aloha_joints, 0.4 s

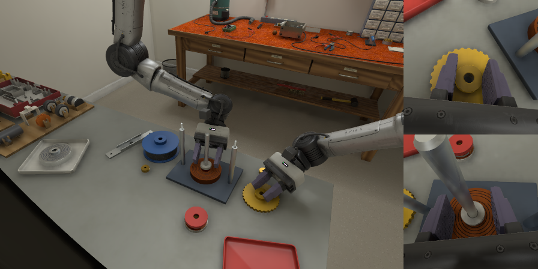R joints 8 18 -113 92 -64 -80 -76, 103 22 63, 80 37 -47, 42 -91 1, 50. L joints -23 42 -75 92 -97 -57 -56, 65 188 31, 83 -30 -47, -34 -94 0, 34. Torso joints 755. Base. Camera 494 321 531, -62 -50 -61, -64 77 2
[-0.403, 0.725, -1.302, 1.599, -1.695, -0.999, -0.974, 0.37, 0.135, 0.313, -1.976, 1.613, -1.109, -1.389, -1.335, 0.53, 0.755, 0.000, 0.000, 0.000]

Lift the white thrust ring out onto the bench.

[-0.402, 0.724, -1.302, 1.595, -1.696, -0.999, -0.972, 0.56, 0.135, 0.315, -1.976, 1.614, -1.109, -1.386, -1.331, 0.11, 0.755, 0.000, 0.000, 0.000]
